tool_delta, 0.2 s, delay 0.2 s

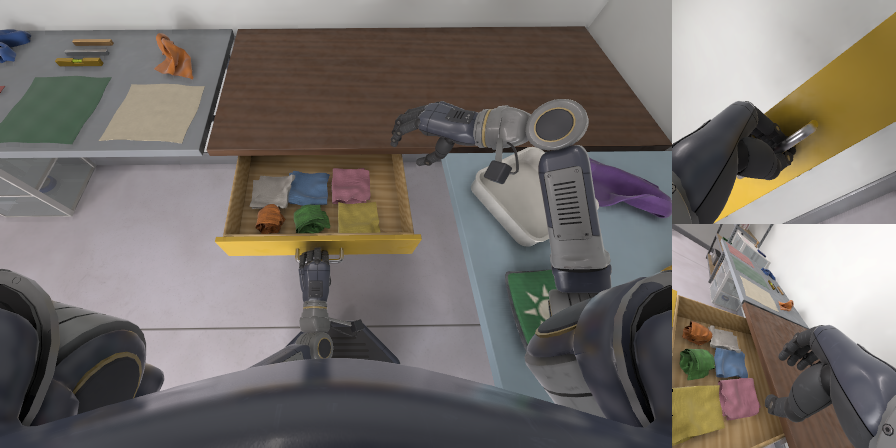R 150 431 387, -33 92 21, -78 -39 49, 50, tips 15 14 124, 21 79 125, 4 80 125, -13 80 122, -28 82 109. L -36 711 266, 0 55 84, -1 84 -55, 0, tips 13 -43 123, 21 -48 125, 4 -48 122, -12 -46 120, -27 -56 108. Base. Head 0 63. Camera 1413, 0 89 45, 100 0 0

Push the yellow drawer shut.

R500500500500500500499t500500500i499500500m500500500r500500500l500500499 L500491503500500499500t506469483i498516492m501502498r500500500l500500500 B514500500 E500500
